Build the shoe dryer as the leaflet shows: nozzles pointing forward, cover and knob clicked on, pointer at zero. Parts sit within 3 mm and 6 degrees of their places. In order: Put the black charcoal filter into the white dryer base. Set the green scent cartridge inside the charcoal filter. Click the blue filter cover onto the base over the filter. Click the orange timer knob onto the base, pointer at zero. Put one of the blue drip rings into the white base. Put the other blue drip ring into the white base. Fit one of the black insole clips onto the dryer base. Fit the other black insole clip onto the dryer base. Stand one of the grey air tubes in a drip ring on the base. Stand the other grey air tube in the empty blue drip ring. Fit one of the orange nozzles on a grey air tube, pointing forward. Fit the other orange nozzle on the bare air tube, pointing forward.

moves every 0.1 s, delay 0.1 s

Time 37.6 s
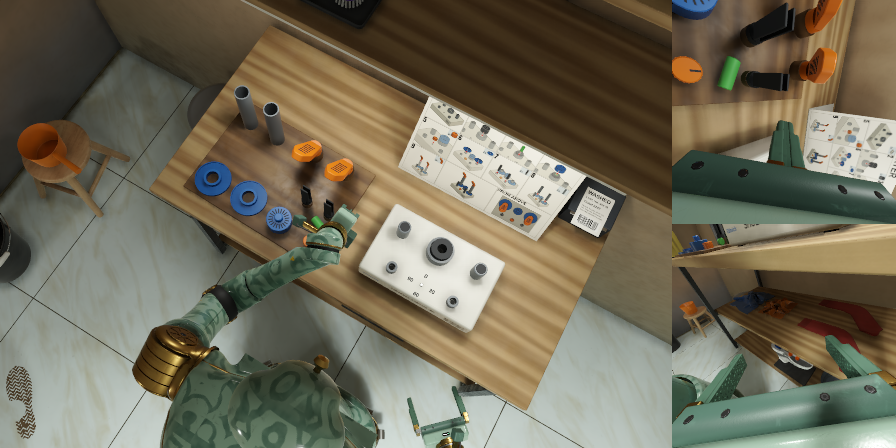C572 R564894257480537591597494524110e539827166 L509840362526576560547436561000e434830305

L493507500487463483500e514500496
L493507499488462483500e513500496
L494507498489462483500e513500496
L493507497490461484500e513500495
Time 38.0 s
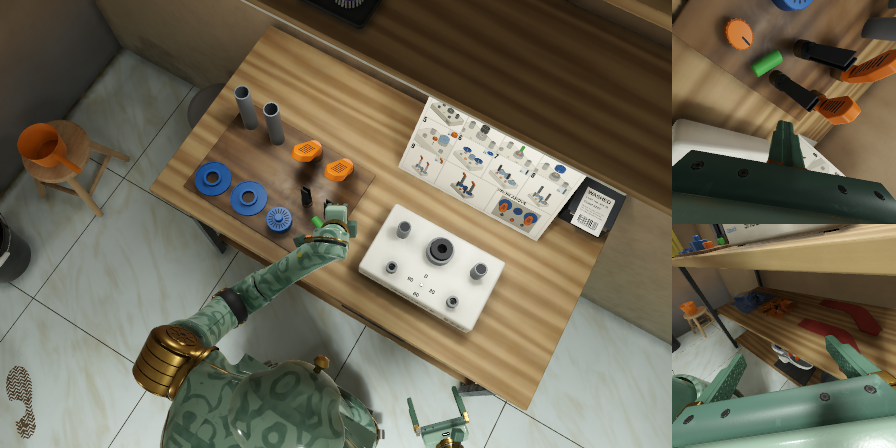C572 R564894257480537591597494524110e539827166 L506844362513583554483448584000e441830303

L493507496491461485500e513499495
L494506496493462486500e513499495
L494506496494462486500e513499495
L495505495495463487500e512499495
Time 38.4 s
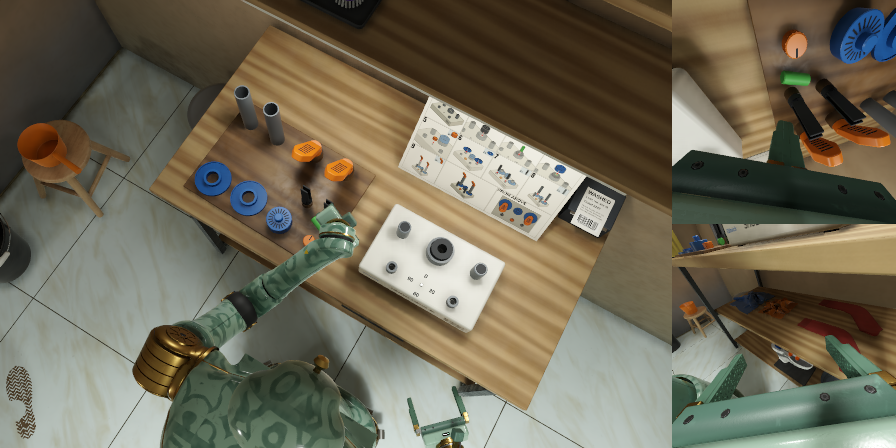C572 R564894257480537591597494524110e539827166 L503846360503587549436464568000e445830301

L495505494496465489500e512499496
L495504494497465490500e512499496
L496504495498467490500e511498496
L497503495499468491500e510498496
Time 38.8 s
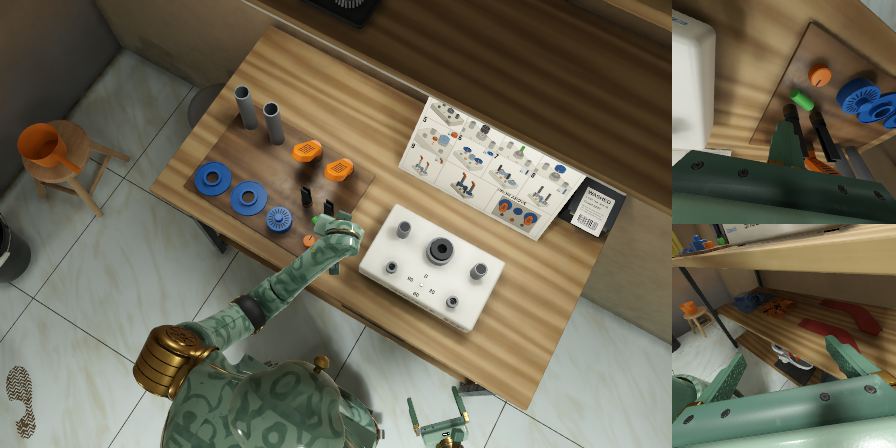C572 R564894257480537591597494524110e539827166 L501848358493590542406480526000e450830299

L497503494499470492500e510498496
L497502495500472493500e509498496
L497502495500474494500e509498496
L497502495500476495500e508498497
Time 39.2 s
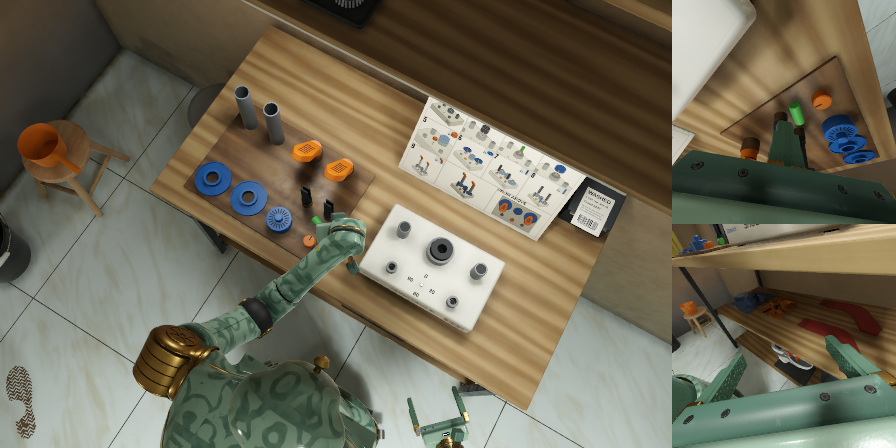C572 R564894257480537591597494524110e539827166 L500850356486592536402491484000e454829297

L498501495501479496500e507498497
L498501496502482497500e506498497
L498501497501484497500e505499498
L499501497501486497500
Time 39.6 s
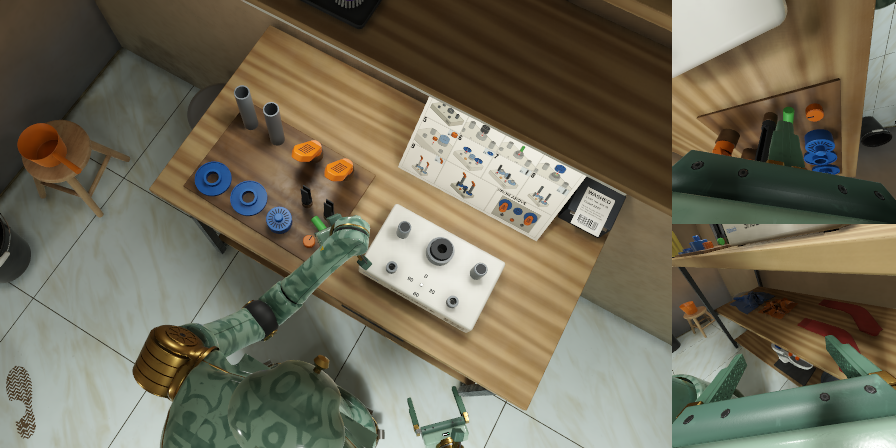C572 R564894257480537591597494524110e539827166 L499850354480593533411497455000e457828296

L499500498501489498500e504499498
L499500498501492499500
L499500498501494500500
L500500499500497500500
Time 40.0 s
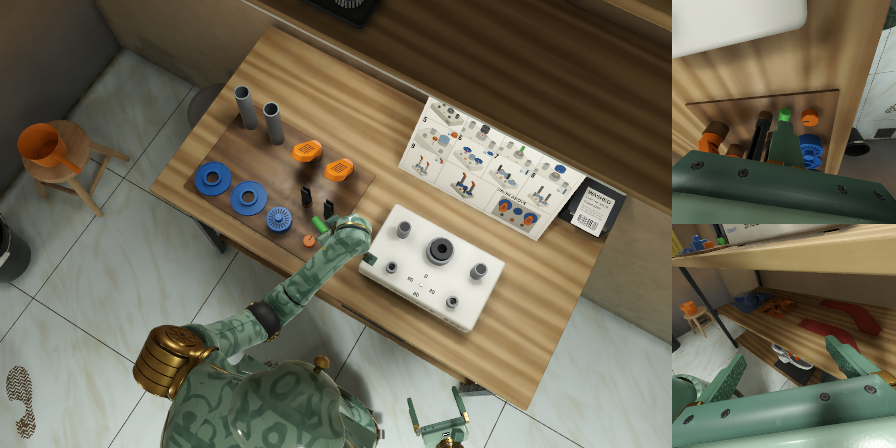C572 R564894257480537591597494524110e539827166 L499850353478593531419500442000e459828295

hold
hold
L499501500500500500533
L498505501
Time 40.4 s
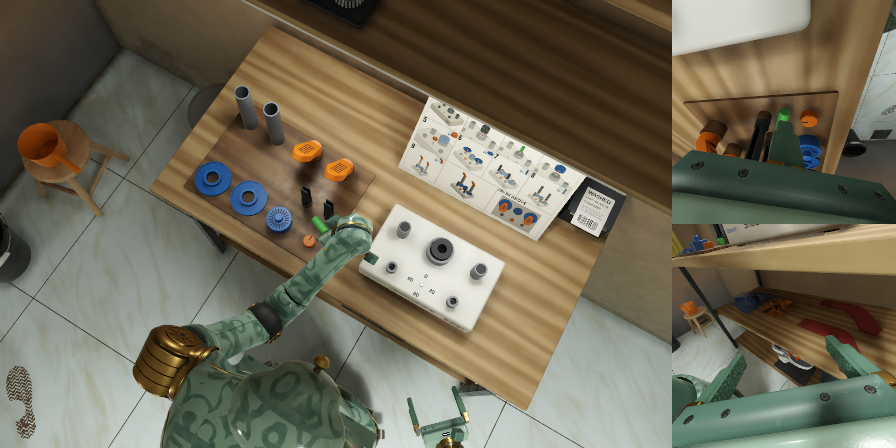C572 R564894257480537591597494524110e539827166 L499851353478593530420500441000e460828294

L496510503
L496513504
L496513505
L496511504
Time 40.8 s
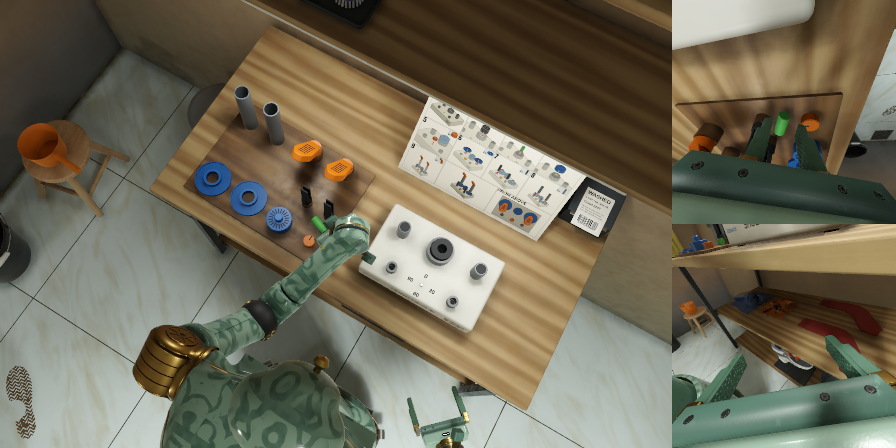C572 R564894257480537591597494524110e539827166 L498855355477593530420500441033e457828296

L497509503
L498506501
hold
hold
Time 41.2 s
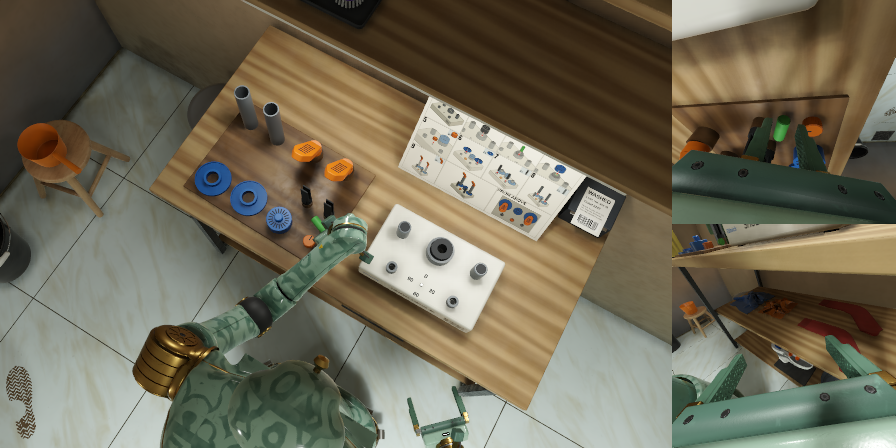C572 R564894257480537591597494524110e539827166 L496859356477593530420500441033e453829298

hold
L500501500
L499503501
L498504501
L498505501
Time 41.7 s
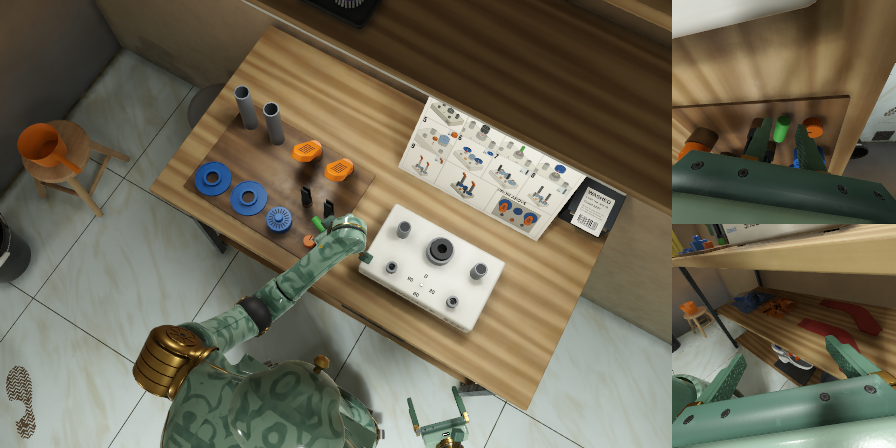C572 R564894257480537591597494524110e539827166 L496860356478593530420500441033e452829298

L499505501501500500500
L499505501
L498505501
L498505502
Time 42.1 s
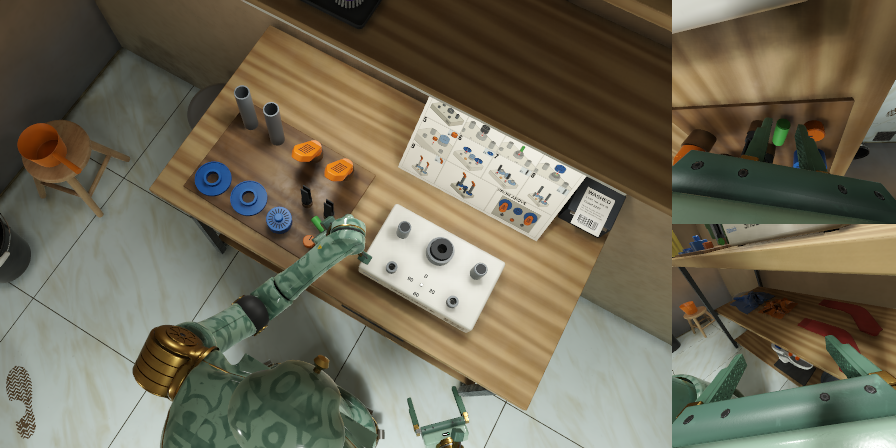C572 R564894257480537591597494524110e539827166 L496862356477592531420500441033e451829299

L499505502
L499505502
L498505501500500499500
L498505501
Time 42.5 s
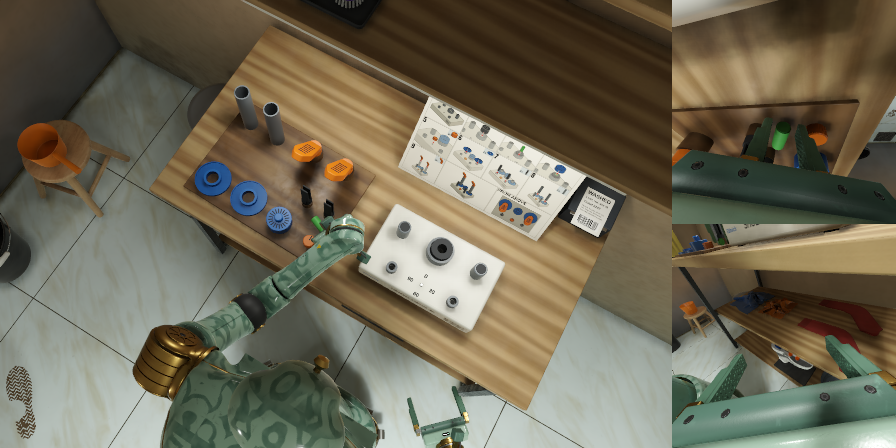C572 R564894257480537591597494524110e539827166 L495864357478592531420500440033e450829300

L499505501
L499504502
L498504502
L498505502
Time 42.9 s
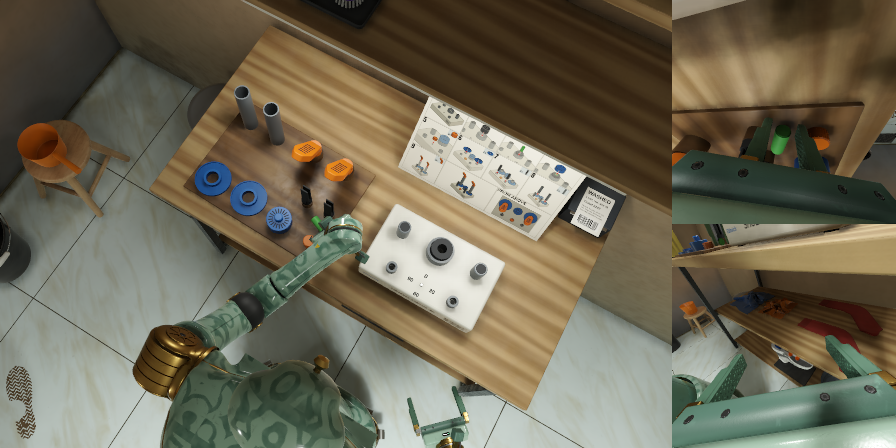C572 R564894257480537591597494524110e539827166 L495866358478593531420501441033e448829301

L499504501
L500500500
hold
hold
